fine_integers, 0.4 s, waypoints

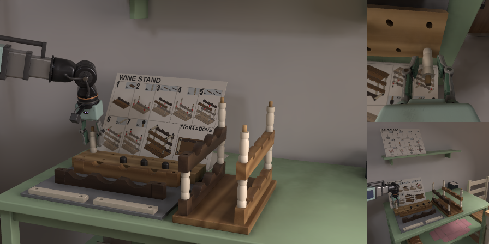R 494 337 880, -3 21 -98, -100 -8 1, 41. Camera 1332 -1122 1336, -33 92 -23, 94 34 1
49449,33743,87956,-22013,20332,2430,4054

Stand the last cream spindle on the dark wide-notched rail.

49471,33692,87978,-22008,20342,2426,50
